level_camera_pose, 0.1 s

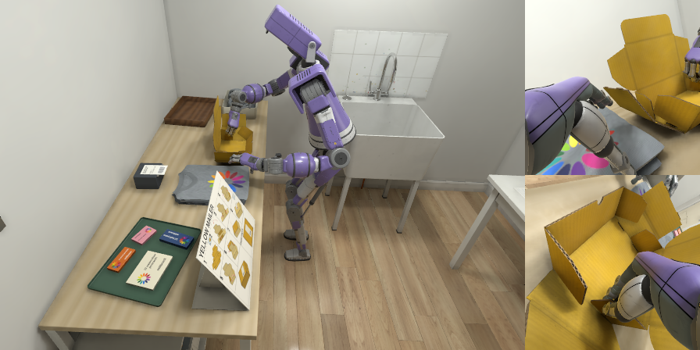R -164 945 1668, -33 93 15, 3 17 -99, 0, tips 16 37 125, 22 51 126, 4 51 125, -13 48 122. L -76 914 1303, -39 78 49, 82 54 -20, 96, tips 15 12 123, 21 -102 126, 4 -106 125, -13 -107 121. Base. Camera 1796, 2 60 80, 100 -3 0
R459736667467593515503517401000t500500500i500500500m500500500r500500500 L481729576461578549582554480096t500500500i500500500m500500500r500500500 B500500500

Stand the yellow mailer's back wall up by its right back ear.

R459737667468593515503517401000t501514495i499491497m500499499r500498499 L483732578457575551581557485096i500496498
